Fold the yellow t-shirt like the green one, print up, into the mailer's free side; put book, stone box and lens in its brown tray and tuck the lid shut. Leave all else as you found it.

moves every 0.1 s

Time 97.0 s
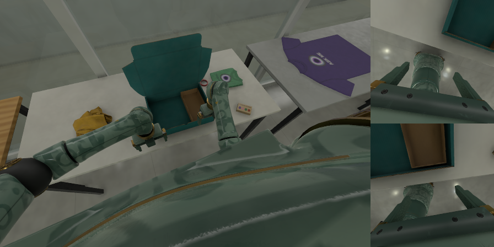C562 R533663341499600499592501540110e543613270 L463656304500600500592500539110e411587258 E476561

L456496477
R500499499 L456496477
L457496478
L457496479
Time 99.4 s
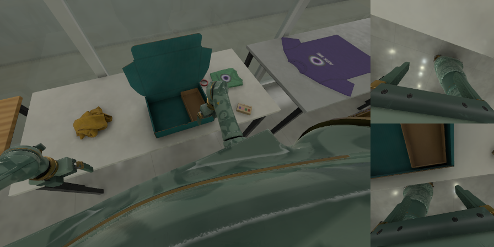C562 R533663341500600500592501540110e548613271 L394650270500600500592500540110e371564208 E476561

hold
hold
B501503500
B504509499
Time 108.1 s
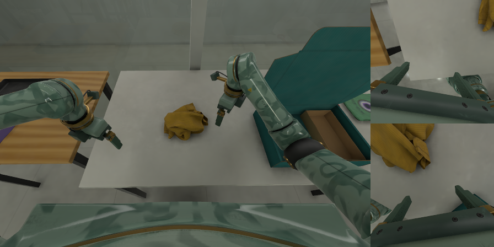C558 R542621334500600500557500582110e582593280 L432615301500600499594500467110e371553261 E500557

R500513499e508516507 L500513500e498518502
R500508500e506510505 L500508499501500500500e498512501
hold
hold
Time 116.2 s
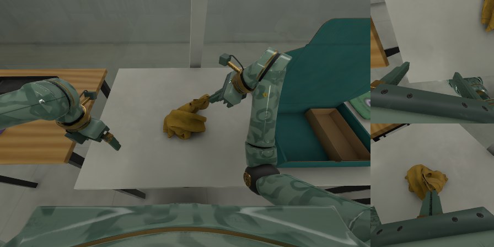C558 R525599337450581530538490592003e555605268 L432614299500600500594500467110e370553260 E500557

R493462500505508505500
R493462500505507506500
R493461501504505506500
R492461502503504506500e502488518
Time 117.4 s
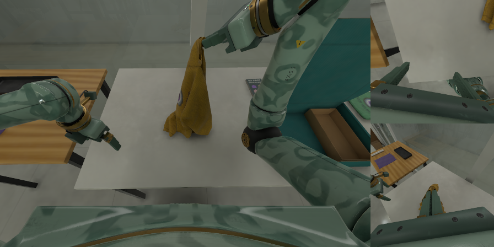C558 R514548339438559551558491581003e552586290 L432614299500600500594500467110e370553260 E500557

R492461502503504507500e491478514
R492461502503504507500e489478513
R492461501504503507500e489477512
R491461501504503507500e490477511
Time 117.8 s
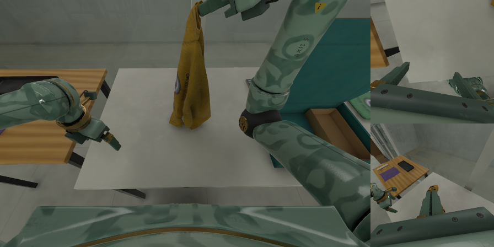C558 R510531340435550557563494578003e548576296 L432614299500600500594500467110e370553260 E500557

R491461501503503507500
R492461501503503507500
R492461501503503507500e489475508
R492461501503504507500e490475506
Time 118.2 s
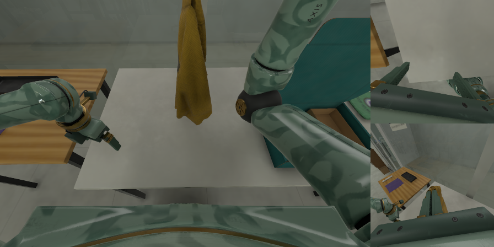C558 R506514341433542561567498574003e543565300 L432613299500600500594500467110e371553260 E500557

R493461502503504507500e489475505
R493463501503503506500e490477504
R495477500503502504500
hold
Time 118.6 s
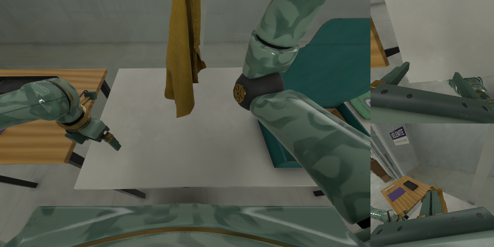C558 R503502341433534565570500572003e539555302 L432614299500600500594500467110e371553260 E500557

hold
hold
hold
E500497
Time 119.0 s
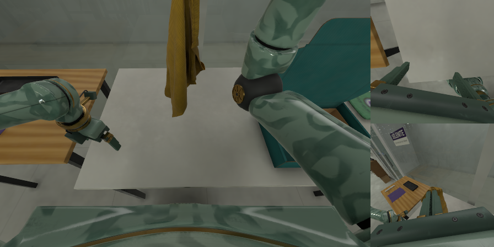C558 R503502341433534565570500572003e539555302 L432614299500600500594500467110e370553260 E500557

E500480
E500454
E500433
E500433
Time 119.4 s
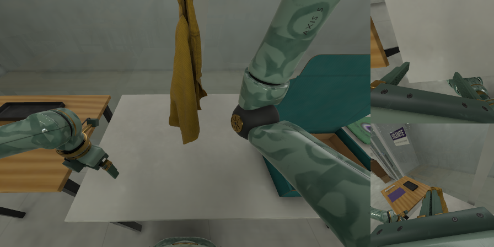C547 R503506339432534565569500572003e539560300 L432618297500600500595500467110e370557257 E500546

E500453
hold
hold
hold
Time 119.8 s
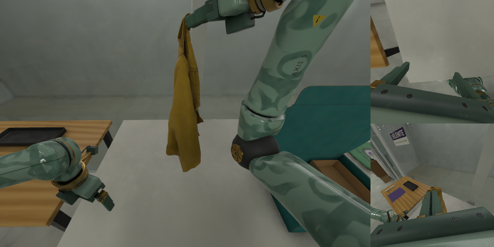C540 R503509338432534565569500572003e539562299 L432621295500600500595500468110e370560256 E500539

hold
hold
hold
hold
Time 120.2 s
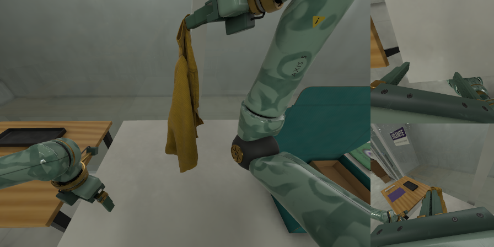C540 R503509338432534565569500572003e539562299 L432621295500600500595500468110e370560256 E500539

hold
hold
hold
hold
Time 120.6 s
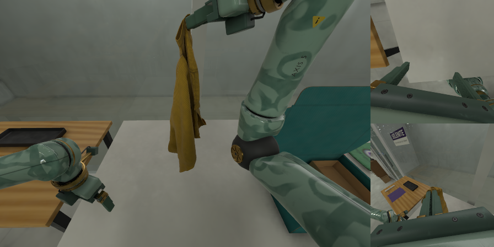C540 R503509338432534565569500572003e539562299 L432621295500600500595500468110e370560256 E500539

hold
hold
hold
hold
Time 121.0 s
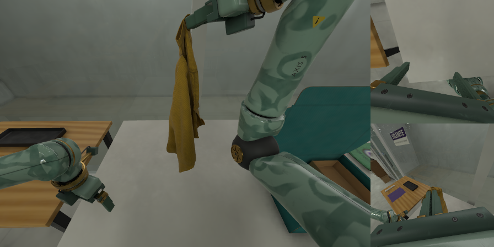C540 R503509338432534565569500572003e539562299 L432621295500600500595500468110e370560256 E500539

hold
hold
hold
hold
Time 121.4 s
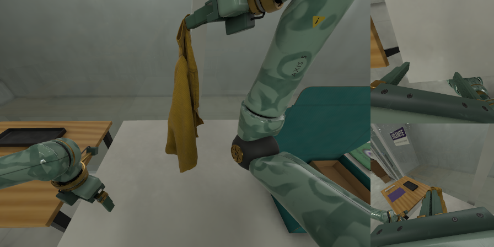C540 R503509338432534565569500572003e539562299 L432621295500600500595500468110e370560256 E500539

hold
hold
hold
hold
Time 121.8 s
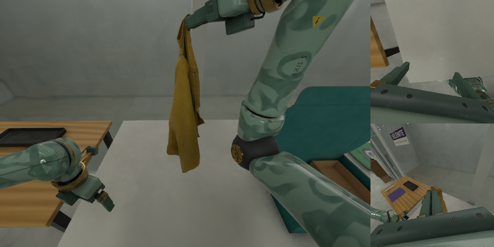C540 R503509338432534565569500572003e539562299 L432621295500600500595500468110e370560256 E500539

hold
hold
hold
hold
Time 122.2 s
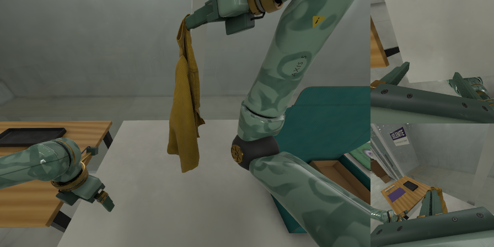C540 R503509338432534565569500572003e539562299 L432621295500600500595500468110e370560256 E500539

hold
hold
hold
hold
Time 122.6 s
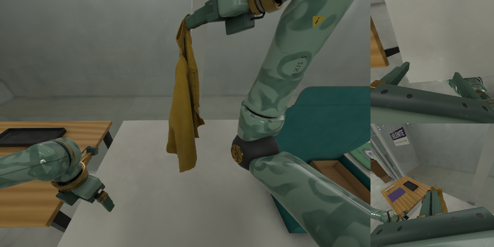C540 R503509338432534565569500572003e539562299 L432621295500600500595500468110e370560256 E500539

hold
hold
hold
L503496509505504496500
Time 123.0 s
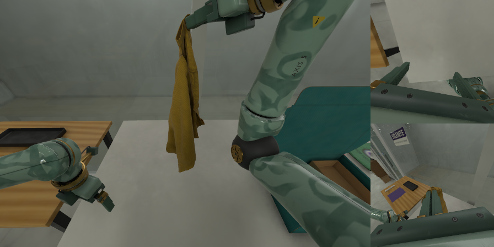C540 R503509338432534565569500572003e539562299 L432621295500600500595500468110e370560256 E500539

L507492518510508491500
L508490521512509489500
L508489521512509490500
L508489521512509490500
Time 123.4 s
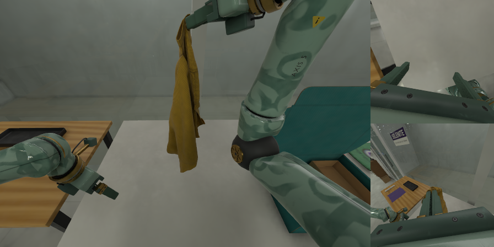C540 R503509338432534565569500572003e539562299 L436616305518597517588492453110e369559252 E500539

L508489521513509489500
L508489521513509489500
L508489520512509490500
L508488520512508490500
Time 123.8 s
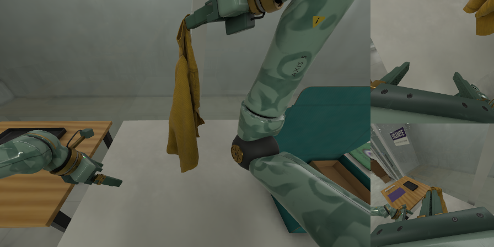C540 R503509338432534565569500572003e539562299 L439612315536588530579488440110e367558248 E500539

L508488520512509489500
L507488520512509489500
L507488519512509489500
L508488519513509490500
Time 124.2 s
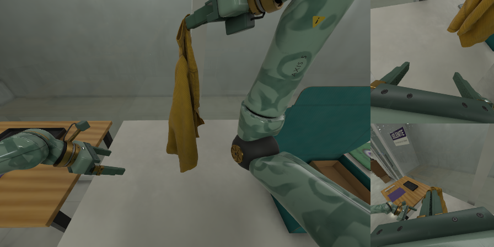C540 R503509338432534565569500572003e539562299 L443607324555574538568488427110e367558246 E500539

L508488519513509490500
L508487519512509490500
L508488518512509490500
L507487518512508490500
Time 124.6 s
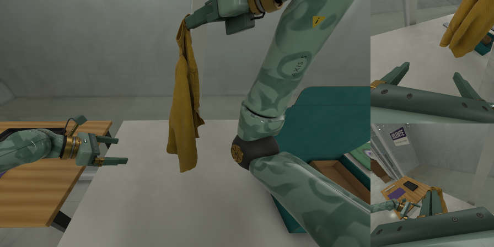C540 R503509338432534565569500572003e539562299 L446601332570557542556492417110e368561248 E500539

L507488518512508490500
L507487518512509490500
L507488517512509490500
L504492510508505494500
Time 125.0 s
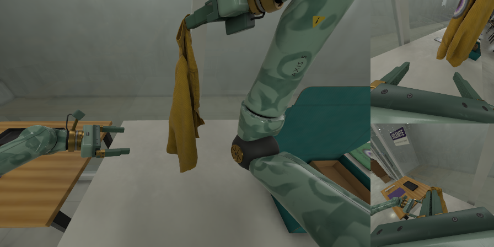C540 R503509338432534565569500572003e539562299 L449596340583538540544499410110e371569251 E500539

L501497502503501498500
L501499499
hold
hold
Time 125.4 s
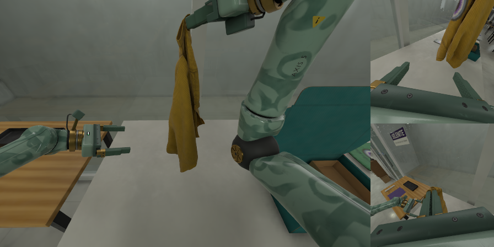C540 R503509338432534565569500572003e539562299 L449596340583537541544500410110e372570252 E500539

hold
hold
hold
R500497495501499501500 L503501500500504500500
R500496491501498502500 L507503500500508500500
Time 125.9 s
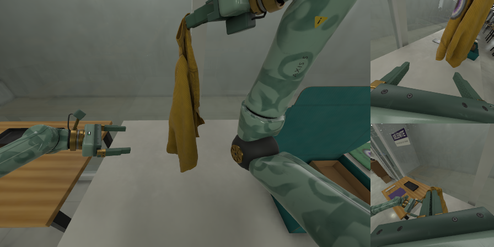C540 R503508337431533565569500573003e539562299 L450596340585537537540500408110e372571253 E500539

R500496490501498503500 L509503500500509500500
R500496490502498503500 L509503500500509501500
R500496489502498503500 L508503500500509501500
R500496489502498503500 L508503501500509500500
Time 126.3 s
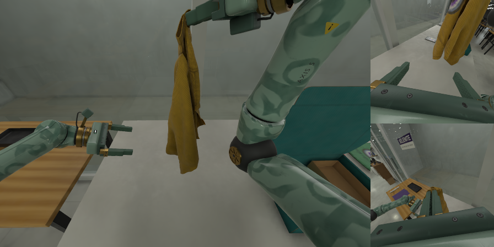C540 R503507332428528563566501575003e538563298 L454598340589538525527500404110e376574258 E500539

R499496490502497502500 L508503501500509500500
R499496490502497502500 L508504500500509501500
R500495489502498503500 L508503500500509501500
R500496489502498503500e502502500 L508503500500509500500
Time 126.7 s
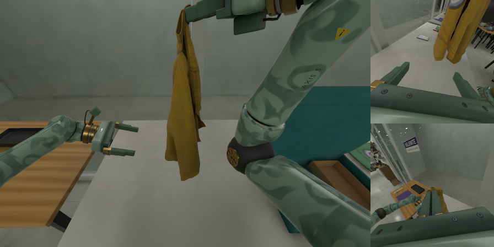C540 R503505328425524562563501577003e536564297 L457600341591539512513501401110e381577265 E500539

R500496490502498502500e504502501 L508503501500509500500
R500496490502498502500e502501500 L508503501500509501500
R500496489502497503500e499501499 L508503500500509501500
R500496489502497503500 L508504499500509500500
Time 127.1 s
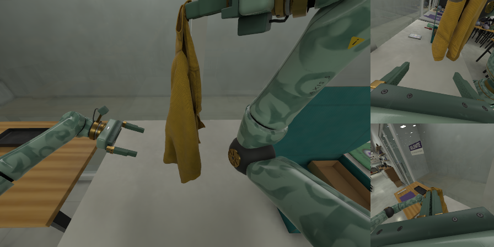C540 R503504324422520560561501579003e537565298 L460601341592539501500501400110e386578271 E500539

R499496489502498503500 L508503500500509500500
R499496490502498503500 L507502501500509501500
R500495490502498502500 L507503501500509501500e518503515
R500495489501497502500 L507503500500509501500e520506514
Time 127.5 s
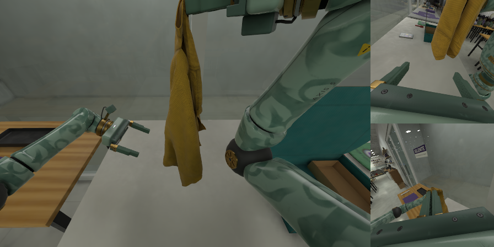C540 R503502320420515558559501581003e535565297 L463602341591540487486501401110e394579278 E500539

R500496489501497503500 L508504500499509500500e521506514
R500496489502498503500 L507503500500509500500e522504515
R500496490502498502500 L507503500500509501500e522502514
R500496489502498502500 L507503500500509501500e523500514
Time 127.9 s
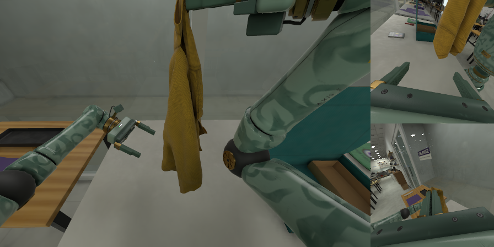C540 R503501315417511555555501583003e534565296 L467604341588540474472500404110e403581284 E500539

R500496489502498503500 L507503501500509500500e523500515
R500496490502497503500 L507503500500509500500e524498514
R500495490502497503500 L507503500500509501500e525495514
R500495489502498502500 L507503500500509501500e523491514
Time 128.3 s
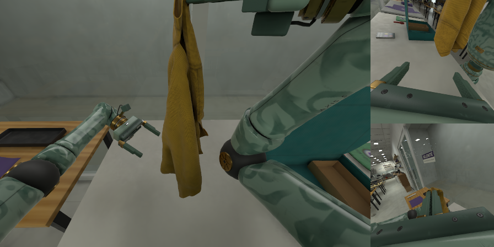C540 R503499310415505552552501585003e532565295 L470606342583540461457500410110e414580290 E500539

R500498493501499501500 L505502500e514494509
hold
R499499499
hold
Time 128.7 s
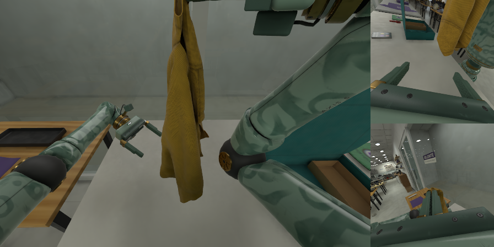C540 R502498309414504552552500586003e531565295 L471606342581541459455500411110e418578293 E500539

hold
hold
hold
hold
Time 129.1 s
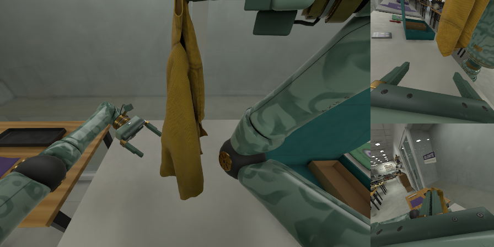C540 R502498309414504552552500586003e531565295 L471606342581541459455500411110e417578293 E500539

hold
hold
hold
hold
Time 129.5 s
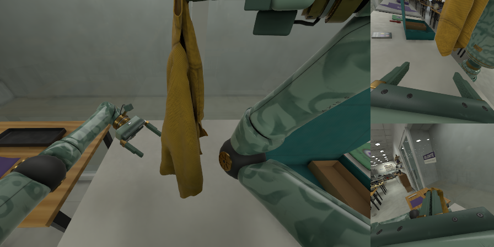C540 R502498309414504552552500586003e531565295 L471606342581541459455500411110e417578293 E500539

hold
hold
hold
hold
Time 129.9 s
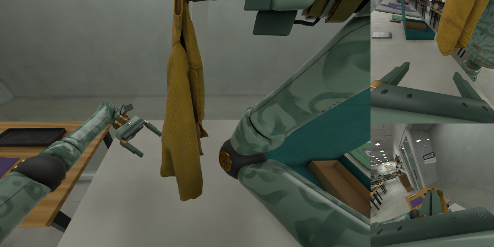C540 R502498309414504552552500586003e531565295 L471606342581541459455500411110e417578293 E500539

hold
hold
hold
hold
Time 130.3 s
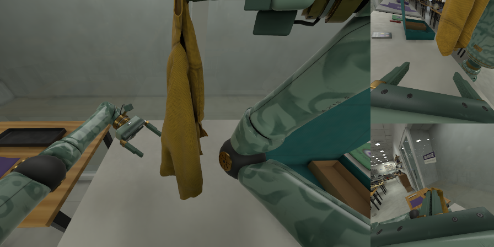C540 R502498309414504552552500586003e531565295 L471606342581541459455500411110e417578293 E500539

hold
hold
L509499489500501499492
L517499478499501498483
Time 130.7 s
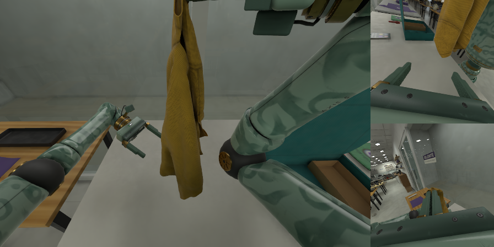C540 R502499309414504552552500586003e531565295 L473606339582540458454500411093e416580291 E500539

L520499473499500497500
L520499474499500497492
L520499474499500497500
L519499476499500497500
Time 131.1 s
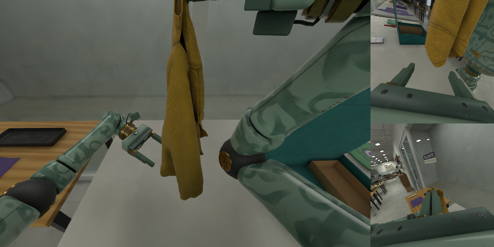C540 R502498309414504552552500586003e531565295 L482606327583536458454501411085e411589283 E500539

L512499485
hold
L500500499
hold
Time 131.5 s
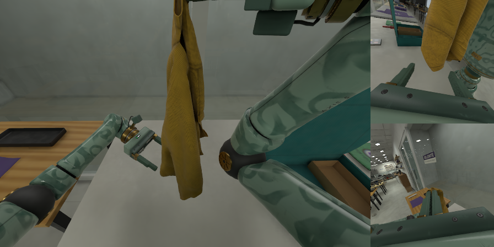C540 R502498309414504552552500586003e531565295 L484606325584535457454501411085e411591281 E500539

L502500499
L509502495
L517505491499500500500
L521506489
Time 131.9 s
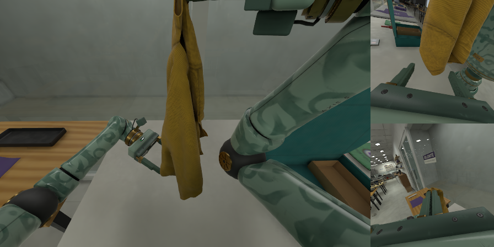C540 R502498309414504552552500586003e531565295 L489607323584534457454500411085e412593280 E500539

L521506488
L521506489
L520505490
L512503494
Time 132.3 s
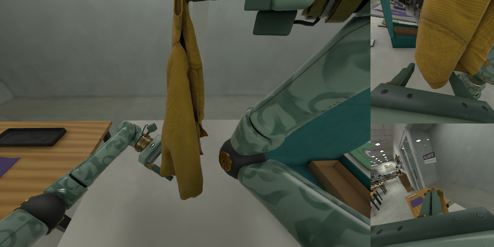C540 R502498309414504552552500586003e531565295 L498610318584534457454500411085e416597278 E500539

hold
L500500499
L500500499500500500483
hold
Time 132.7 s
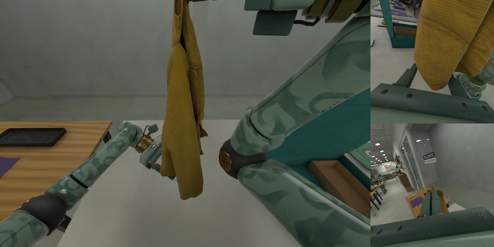C540 R502498309414504552552500586003e531565295 L498610318584534457454500411068e416598278 E500539

hold
hold
L500499500500500500483
hold
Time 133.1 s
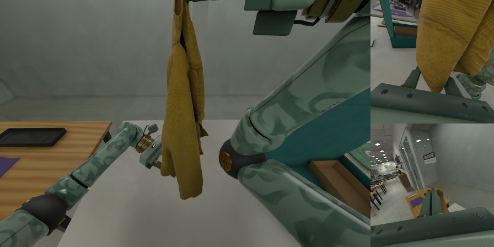C540 R502498309414504552552500586003e531565295 L498610318584534457454500411051e416598278 E500539

hold
L500500499500500500490
L500499499500500500490
L500499499500500500492
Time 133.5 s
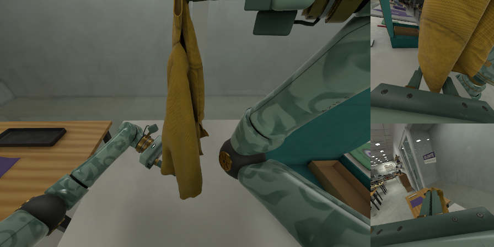C540 R502498309414504552552500586003e531565295 L498610318584534457454500411041e416598278 E500539

hold
L500500500
hold
hold
L500499499500500500490
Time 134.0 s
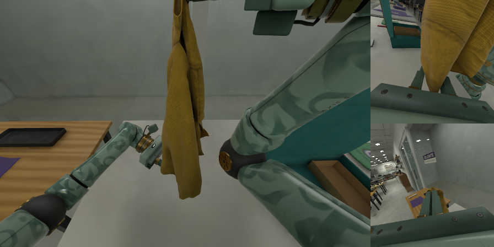C540 R502498309414504552552500586003e531565295 L498610318584534457454500411033e416598278 E500539

L500499499500500500490
L500500500500500500494
L500500500
hold
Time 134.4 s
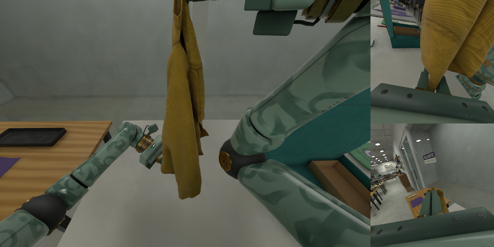C540 R502498309414504552552500586003e531565295 L498610318584534457454500411017e416598278 E500539

hold
L500500499500500500491
L500500499500500500491
L500499500500500500495
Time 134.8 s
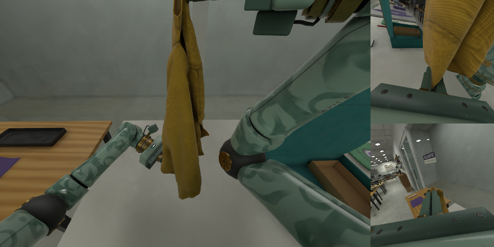C540 R502498309414504552552500586003e531565295 L498610318584534457454500411006e416598278 E500539

L500499500
hold
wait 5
R503502504500501500500e504504501 L489494503500496499500
R506504509500503500500 L478488507500491497500
